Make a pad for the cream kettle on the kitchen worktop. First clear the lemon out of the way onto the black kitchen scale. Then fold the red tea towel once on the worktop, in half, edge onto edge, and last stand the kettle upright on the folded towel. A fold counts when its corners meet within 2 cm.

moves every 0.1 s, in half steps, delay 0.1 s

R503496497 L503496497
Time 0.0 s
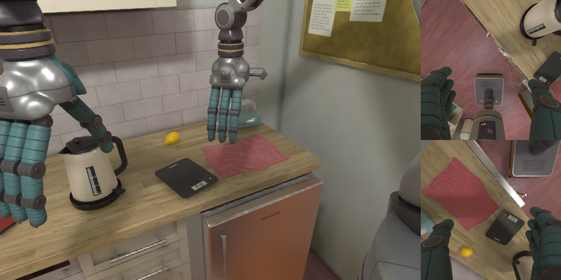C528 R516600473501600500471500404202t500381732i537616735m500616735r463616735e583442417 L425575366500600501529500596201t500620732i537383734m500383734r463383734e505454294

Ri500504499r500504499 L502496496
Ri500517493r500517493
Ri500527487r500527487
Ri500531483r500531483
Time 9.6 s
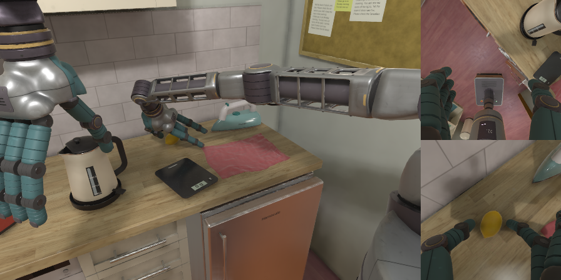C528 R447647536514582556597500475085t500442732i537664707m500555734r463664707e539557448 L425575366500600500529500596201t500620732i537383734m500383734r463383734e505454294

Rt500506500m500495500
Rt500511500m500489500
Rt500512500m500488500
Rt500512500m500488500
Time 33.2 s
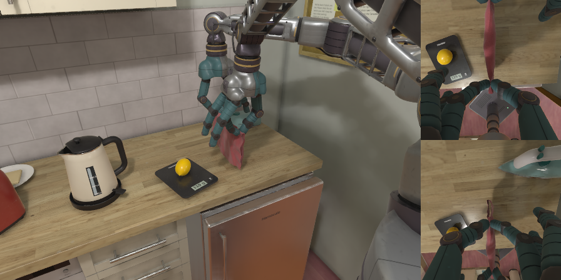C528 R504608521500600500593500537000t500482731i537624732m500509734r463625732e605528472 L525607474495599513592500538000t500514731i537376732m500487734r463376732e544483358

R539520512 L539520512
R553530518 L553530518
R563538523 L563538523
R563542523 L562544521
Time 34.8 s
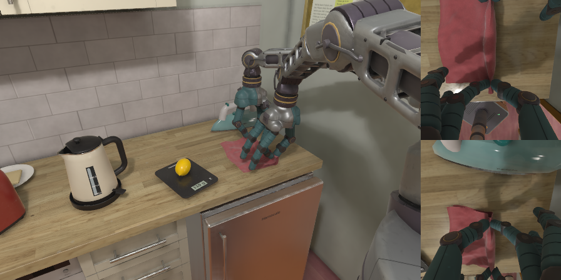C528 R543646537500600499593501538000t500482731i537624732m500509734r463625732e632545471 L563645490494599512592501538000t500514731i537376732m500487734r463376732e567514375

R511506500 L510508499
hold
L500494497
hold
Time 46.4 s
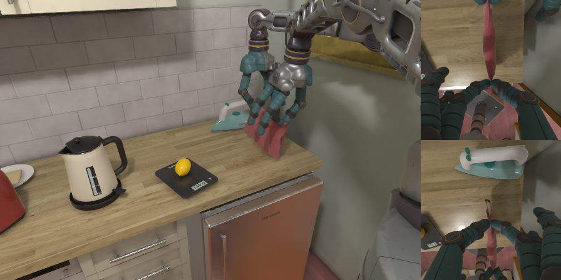C528 R548608539500600500593500538000t500484732i537624732m500511735r463624732e636524469 L569607493495599513593500538000t500515733i537378733m500488736r463378733e570498371

Li500499500r500499500
Li500498499r500497499
L503496494i500498499
hold
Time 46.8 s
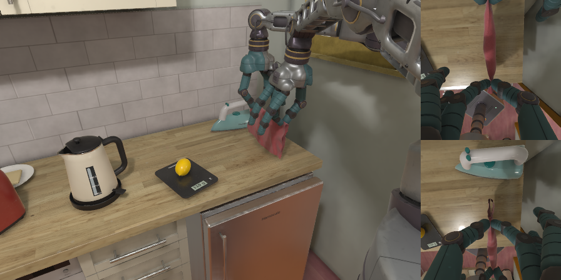C528 R548608539500600500593500538000t500484732i537624732m500511735r463624732e636524469 L570606493495599513593500538000t500515733i537378733m500488736r463377733e570497371

hold
Li500499500
hold
Lr500499500
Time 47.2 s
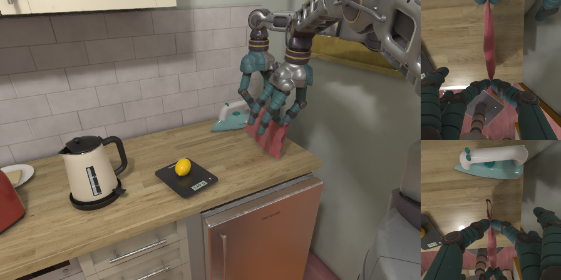C528 R548608539500600500593500538000t500484732i537624732m500511735r463624732e636524469 L570606493495599513593500538000t500515733i537376732m500488736r463377733e570497371

hold
hold
hold
hold
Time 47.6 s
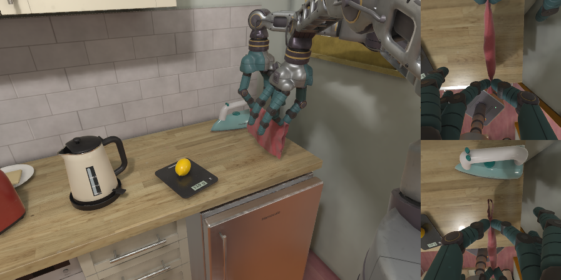C528 R548608539500600500593500538000t500484732i537624732m500511735r463624732e636524469 L570606493495599513593500538000t500515733i537376733m500488736r463376733e570497371

hold
hold
R493500493 L493502493
R483508488 L483508488
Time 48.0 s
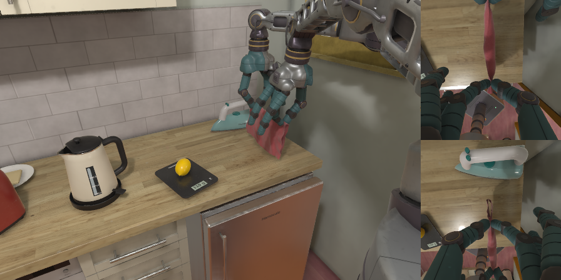C528 R548608539500600500593500538000t500484732i537624732m500511735r463624732e636524469 L570606493495599513593500538000t500515733i537376733m500488736r463376733e570497371

R464520482 L465520481t500486494m500522490
R450530476 L451530475t500487494m500520491
R440538472e456536512 L441538470t500486494m500522490
R440542472e457544510 L437544469t500483493m500525488
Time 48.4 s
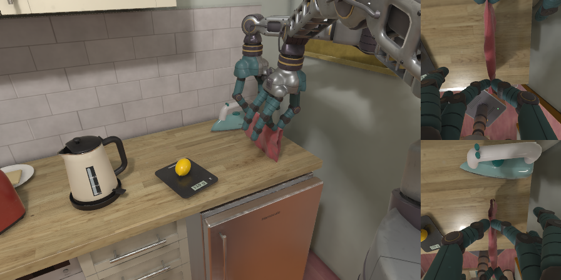C528 R540613536500600500593500537000t500484732i537624732m500511735r463624732e632526470 L562612490495599513593500538000t500515733i537376733m500488736r463376733e566495370

R440546472e460538507 L441546470t500481492m500528486
R443548472e457534507 L443548472t500479490m500532484
R446550472e459536506 L447550473t500477489m500535482
R447550473e459544506 L447552473t500475488m500538480
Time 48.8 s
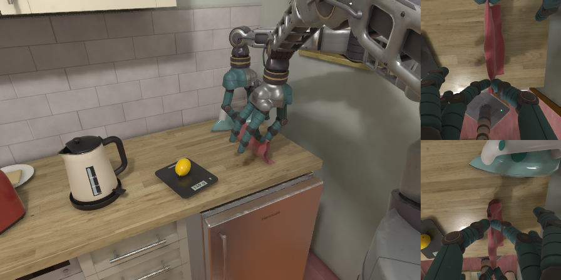C528 R528624531501600500593499538000t500484732i537624732m500511735r463624732e624533472 L550622484495599513593500538000t500515733i537376733m500488736r463376733e558495368

R450554476 L450554473
R448556477 L450552476e466532505
R454558478 L455560473e467544503
R458552479 L457556475
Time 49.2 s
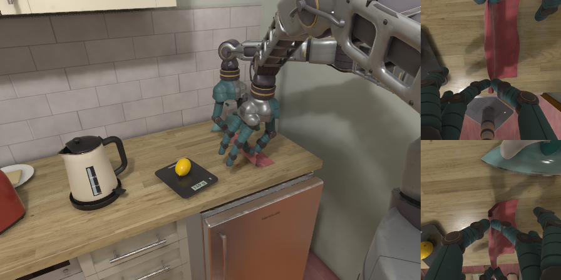C528 R517636526501600500593499538000t500484732i537624732m500511735r463624732e615540473 L539634480495599512593500538000t500515733i537376733m500488736r463376733e551498368

R462542481 L462544481
R468536481 L468536481
R476530484 L478528485
R483520491 L483520488
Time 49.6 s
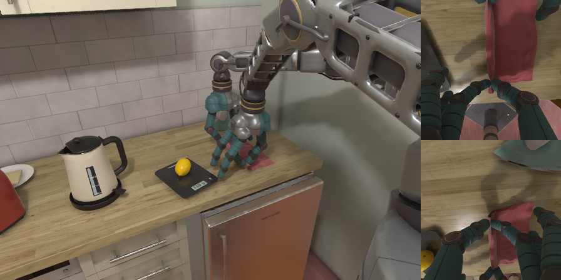C528 R509646523501600500593499538000t500484732i537624732m500511735r463624732e609546473 L531644477495599513593500538000t500515733i537376733m500488736r463376733e545503367

R493506496 L492508494t500479490i500502500m500531484r500502500
L499500496t500485493i500505502m500524489r500504501
Lt500486494i500503501m500522490
Lt500487495i500501500m500520491r500501501
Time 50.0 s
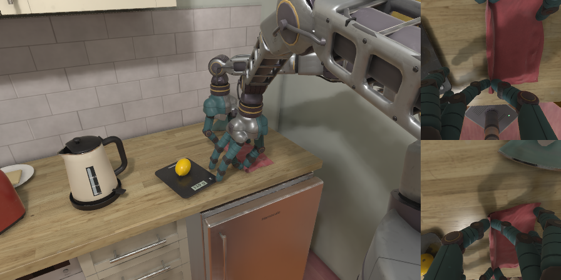C528 R507648522500600500593500538000t500484732i537624732m500511735r463624732e607548473 L529646476494599512593501538000t500515733i537379734m500488736r463377733e544504368

Lt500485493i500498499m500523489r500499500
R500494497 Lt500487494m500520491
R497490497 L500496497i500497499
R497486497
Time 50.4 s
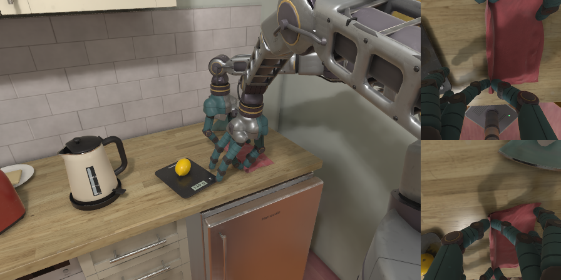C528 R507648522500600500593500538000t500484732i537624732m500511735r463624732e607548473 L529646476494599512593501538000t500515733i537378733m500488736r463377733e545504368

R496484496 Lt500484493m500523489r500499499
R499486496 Lt500482492m500527487
Lt500480491m500530485
Lt500478490m500533483
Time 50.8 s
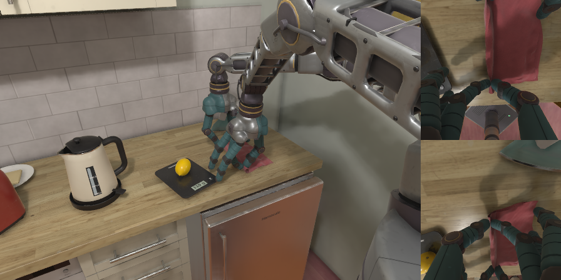C528 R507646522500600500593500538000t500484732i537624732m500511735r463624732e607547473 L529646476494599512593501538000t500515733i537377733m500488736r463377732e544504368

Lt500476489m500536481
Lt500475488m500538480
Li500498499m500537480r500498500
Lt500485492i500489495m500525486r500492496
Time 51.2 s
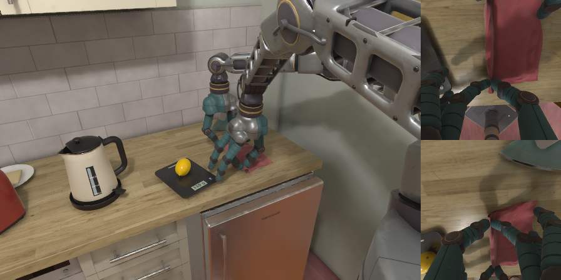C528 R507646522500600500593500538000t500484732i537624732m500511735r463624732e607547473 L529646476494599512593500538000t500515733i537377733m500488736r463377732e544504368

Lt500502497i500473485m500502495r500482491
Lt500514499i500476486m500486498r500461475
Lt500517500i500475483m500483500r500472482
L503496497i500482486r500480485
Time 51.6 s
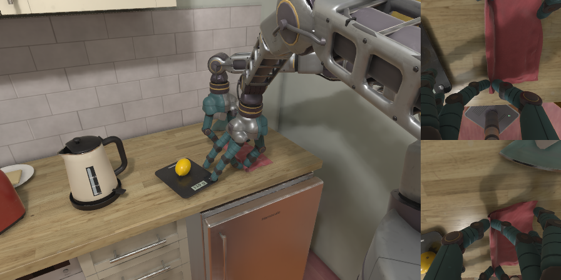C528 R507646522500600500593500538000t500484732i537624732m500511735r463624732e607547473 L529647476494599512593500538011t500521731i537351719m500482733r463348717e544504367

Lt500507501m500494501r500492493
Lt500502500
hold
hold
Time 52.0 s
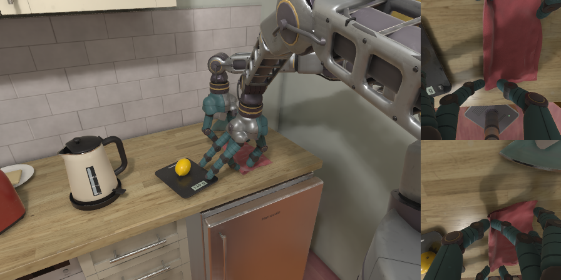C528 R507646522500600500593500538000t500484732i537624732m500511735r463624732e607547473 L529646476495599513593500538031t500531732i537336707m500472734r463336707e544504367

hold
hold
L501496499
hold
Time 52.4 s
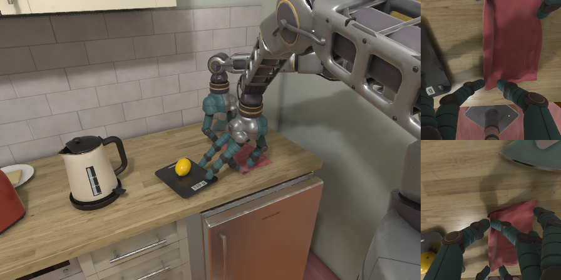C528 R507646522500600500593500538000t500484732i537624732m500511735r463624732e607547473 L529646476495599513593500538030t500531731i537336707m500472734r463336706e544504367

hold
hold
L502484496
L501470499
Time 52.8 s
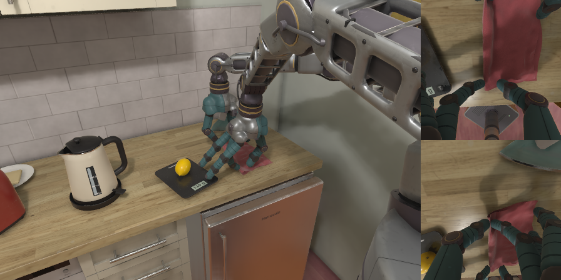C528 R507646522500600500593500538000t500484732i537624732m500511735r463624732e607547473 L529647476495599513593500538030t500531731i537336707m500472734r463336706e544504368

L506448506
L514436515501500501500
L532444536510504513500
L548466559516510523500
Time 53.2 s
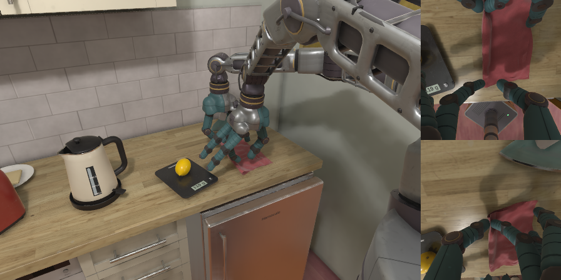C528 R507646522500600500593500538000t500484732i537624732m500511735r463624732e607547473 L531637479494599514593500538030t500531731i537336707m500472734r463336706e545500366

L567492577522514529500
L569502584525514532500
L564510580525512532500e614536530
L555514569523510527500e603544524
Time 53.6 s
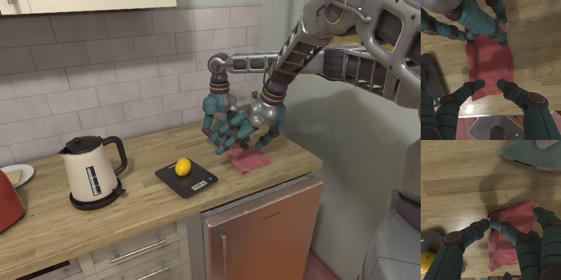C528 R507646522500600500593500538000t500484732i537624732m500511735r463624732e607547473 L542635495478593529594513530030t500531731i537336707m500472734r463336706e563499370

L540530548518508519500
L523544527
R500496497 L510544510507502504500
L503532503
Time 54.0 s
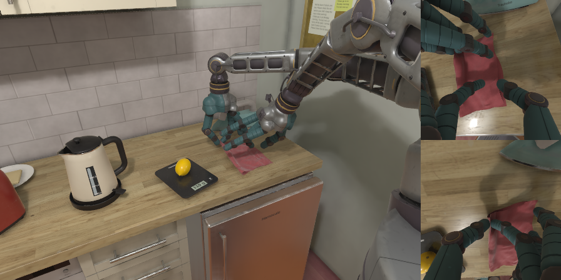C528 R507646522500600500593500538000t500484732i537624732m500511735r463624732e606547473 L549642505469588537594521528030t500531731i537336707m500472734r463336706e578507374

L503516494
hold
L502496496
R503494497
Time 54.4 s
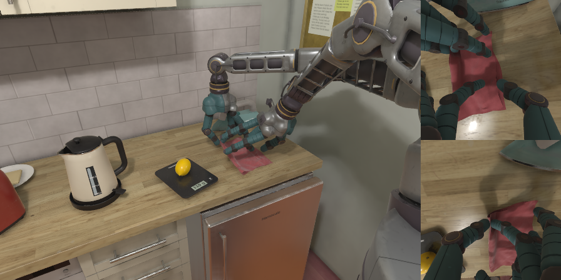C528 R506646522500600500593500538000t500484732i537624732m500511735r463624732e606547473 L549645505469587539594521528031t500531731i537336707m500472734r463336706e580510375

hold
L503496497
hold
L503496497
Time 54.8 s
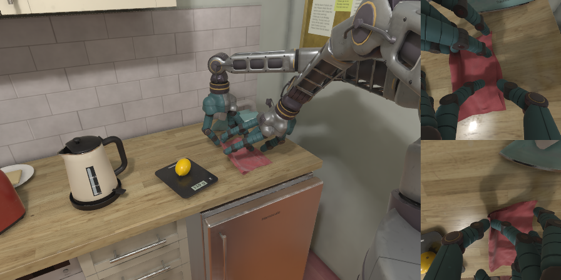C528 R507646522500600500593500538000t500484732i537624732m500511735r463624732e607546473 L549645505469587539594521528031t500531731i537336707m500472734r463336706e580510375

L499502499
L497508500
R500496497 L497512500
L500510500
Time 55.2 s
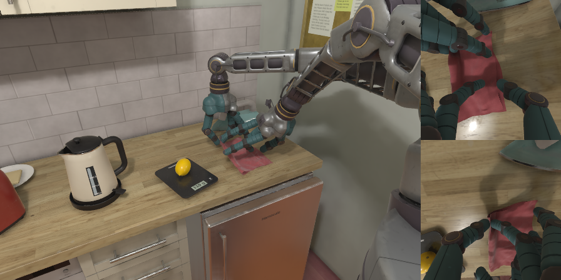C528 R507646522500600500593500538000t500484732i537624732m500511735r463624732e607546473 L548647506469587539594521528031t500531731i537336707m500472734r463336706e580511376

L501504499
hold
Lt500500501
hold
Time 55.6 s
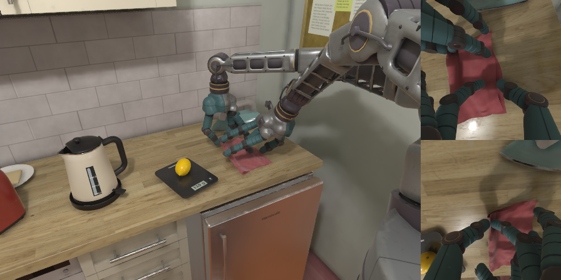C528 R506646522500600500593500538000t500484732i537624732m500511735r463624732e606546473 L548648506469587539594521528030t500530731i537336707m500472734r463336706e580513376

hold
L500498497
L500500497t500501501
hold
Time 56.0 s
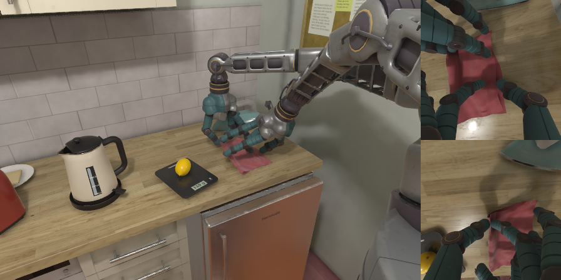C528 R506646522500600500593500538000t500484732i537624732m500511735r463624732e606546473 L548648506469587539594521528029t500530732i537336707m500472734r463336706e580513376

hold
R499496499 Lt500502501
R494496500
R493496498
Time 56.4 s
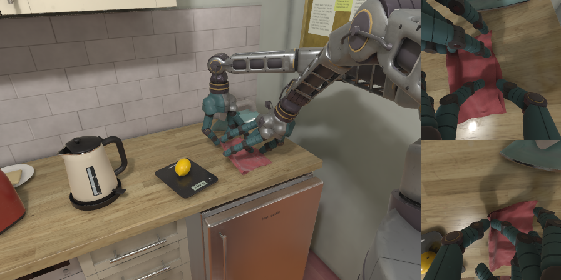C528 R506646522500600500593500538000t500484732i537624732m500511735r463624732e606547473 L548648506470587539594520528029t500530732i537336707m500472734r463336706e579513376

R493494498
hold
Lt500503500
hold
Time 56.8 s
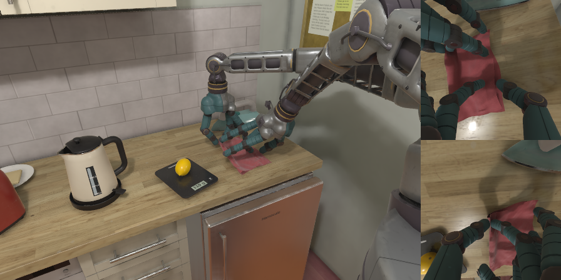C528 R505646522500600500593500538000t500484732i537624732m500511735r463624732e604547473 L548648506470587539594520528029t500530732i537336707m500472734r463336706e579513376

hold
R500496497 Lt500503501
hold
hold
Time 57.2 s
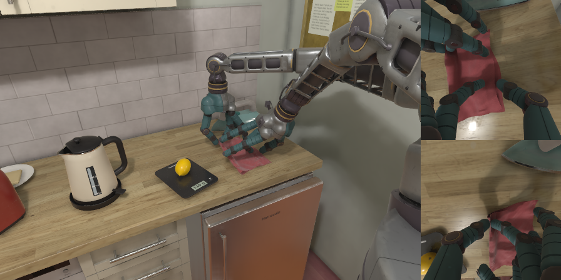C528 R505646523500600500593500538000t500484732i537624732m500511735r463624732e605546473 L548648506469587539594520528030t500530731i537336707m500472734r463336706e579513376

R500496497
hold
hold
Lt500503502
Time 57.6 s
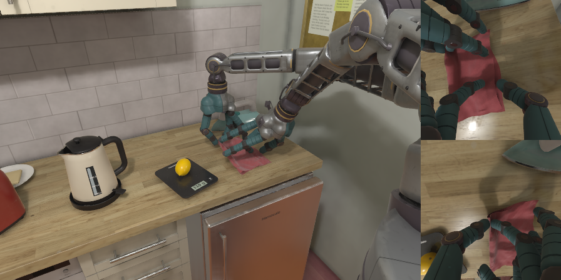C528 R504646522500600500593500538000t500484732i537624732m500511735r463624732e604547473 L548648506469587539594521528030t500530731i537336707m500472734r463336706e579513376

hold
hold
L502494496
L502486496
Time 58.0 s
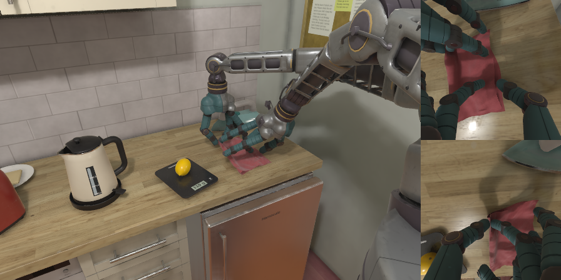C528 R504646522500600500593500538000t500484732i537624732m500511735r463624732e604547473 L548648506469587539594521528030t500530732i537336707m500472734r463336706e579513376

L501472499
L501460499t500500499
L502462496t500498499
L502474496
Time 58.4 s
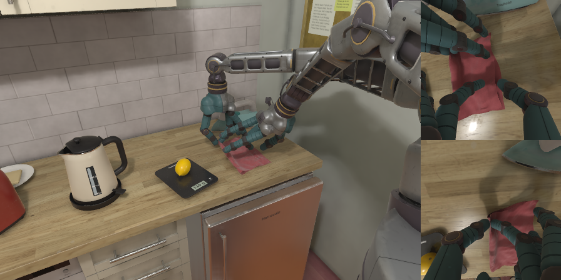C528 R504646523500600500593500538000t500484732i537624732m500511735r463624732e604547473 L548643506469587539594521528032t500532733i537336707m500472734r463336706e580510375

L502488496
hold
hold
hold
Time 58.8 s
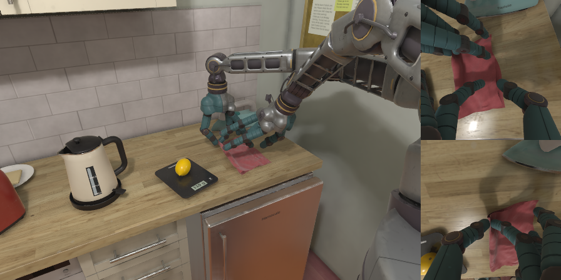C528 R504646523500600500593500538000t500484732i537624732m500511735r463624732e604547473 L548641506469587539594521528031t500531732i537336707m500472734r463336706e579508375

hold
L497494494t500505499m500495500
L495494491500498497500t500511499m500489500
L488492487500496497500t500516500m500484500
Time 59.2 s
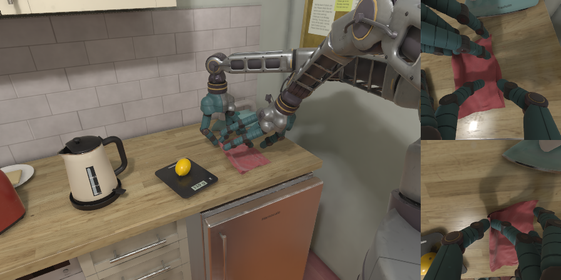C528 R504646522500600500593500538000t500484732i537624732m500511735r463624732e604547473 L548641506469587539594521528035t500533732i537336707m500469734r463336706e579508375

L481492483499494496500t500518500m500483500
L472490477499490493500t500518500m500482500
L464488471499488490500t500519500m500482500
L457488466497486489500t500519500m500482500
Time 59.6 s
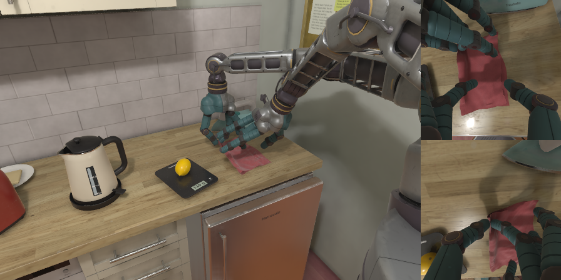C528 R504646522500600500593500538000t500484732i537624732m500511735r463624732e604547473 L543640502471588537593517533077t500554732i537336707m500448735r463336706e576505374

L453486462496484487500t500519500m500482500
L453486462496484487500t500519500m500482500
L458488465497486489500t500519500m500482500
L467494474497488491500t500519500m500483500
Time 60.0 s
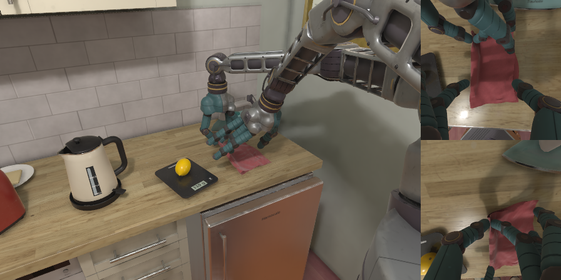C528 R504646522500600500593500538000t500484732i537624732m500511735r463624732e604547473 L534639495475591533590510542123t500576732i537336707m500425735r463336706e567500372

L478500480497490491500t500521500m500483500
R503496497 L486508485t500516500m500483500
L489512488499498499500t500519500m500482500
L495516491t500519499m500483499
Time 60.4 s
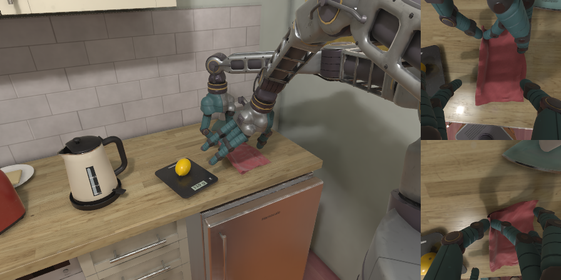C528 R505646522500600500593500538000t500484732i537624732m500511735r463624732e604547473 L529640492478593531588506547167t500598733i537336707m500403735r463336706e561499370

L497516494t500519499m500484499
L502512496t500510500e494526508
L502506496m500495500e494524508
L502500496t500502500e497518506
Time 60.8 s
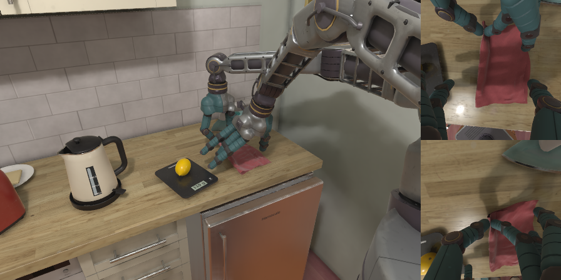C528 R505646522500600500593500538000t500484732i537624732m500511735r463624732e605546473 L529643491477593530588506548201t500618732i537336707m500384734r463336706e560502371

L502498496e497518506
hold
hold
hold
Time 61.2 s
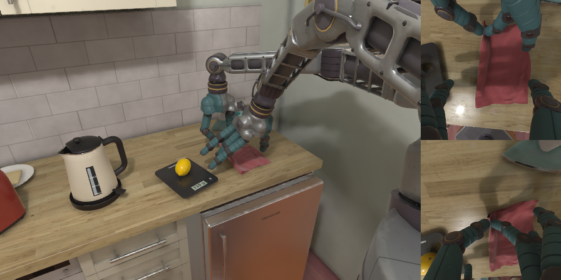C528 R505646522500600500593500538000t500484732i537624732m500511735r463624732e605546473 L528644491477593530588506547201t500620732i537336707m500383734r463336706e560502371

L500502497
L497506500
L497512500
L499512501
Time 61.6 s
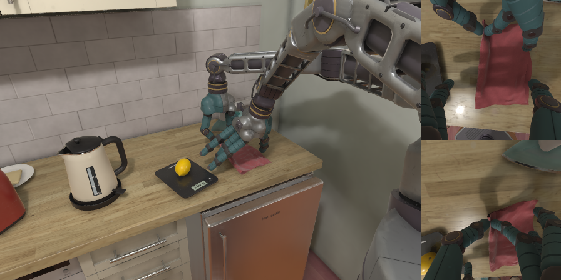C528 R505646522500600500593500538000t500484732i537624732m500511735r463624732e605547473 L528645492477593530588506547201t500620732i537336707m500383734r463336706e560503371

L500512500
L500508497
hold
L502498496
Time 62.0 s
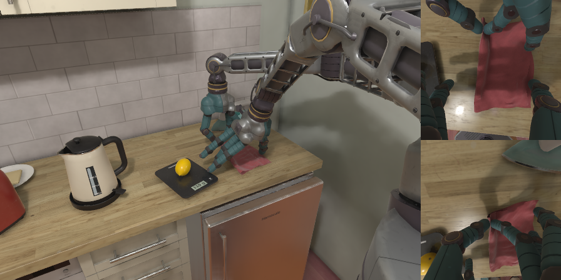C528 R505646523500600500593500538000t500484732i537624732m500511735r463624732e605546473 L528648492477593530588506548201t500620732i537336707m500383734r463336706e560506372

hold
hold
hold
L502498496
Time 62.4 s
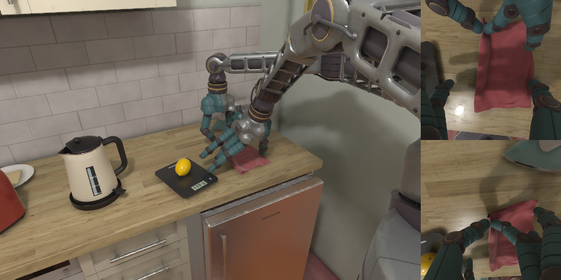C528 R505646522500600500593500538000t500484732i537624732m500511735r463624732e605546473 L528648492477593530588506547201t500620732i537336707m500383734r463336706e560506372

L502500496
hold
L501496499
hold
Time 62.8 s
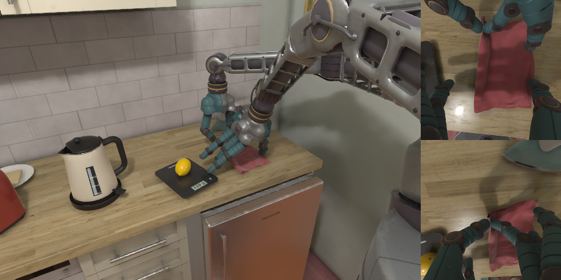C528 R505646522500600500593500538000t500484732i537624732m500511735r463624732e605547473 L528649492477593530588506547201t500620732i537336707m500383734r463336706e560506372

hold
hold
L502498496
L502500496
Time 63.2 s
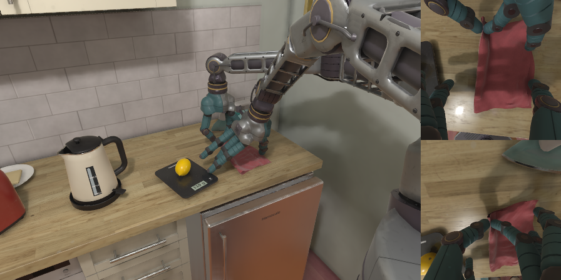C528 R505646522500600500593500538000t500484732i537624732m500511735r463624732e605547473 L528649492477593530588506547201t500620732i537336707m500383734r463336706e560506372

hold
hold
Lt500499500
hold
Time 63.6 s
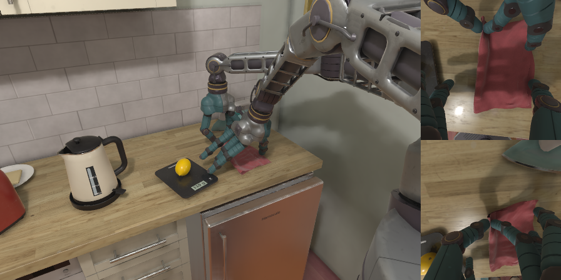C528 R505646522500600500593500538000t500484732i537624732m500511735r463624732e605546473 L528649492478593530588506548201t500620732i537336707m500383734r463336706e559506372

hold
hold
L500498497
Lt500499501
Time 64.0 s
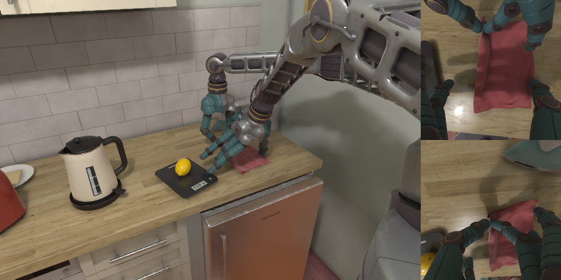C528 R505646522500600500593500538000t500484732i537624732m500511735r463624732e605547473 L528649492478593530588505548201t500620731i537336707m500383734r463336706e559506372

hold
L502498496
hold
hold
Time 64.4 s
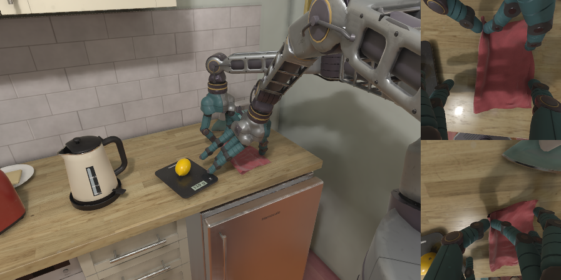C528 R505646522500600500593500538000t500484732i537624732m500511735r463624732e605547473 L528649492478593531588505547201t500620732i537336707m500383734r463336706e559506372

R497494497
R493494498
R492496500
R494496500
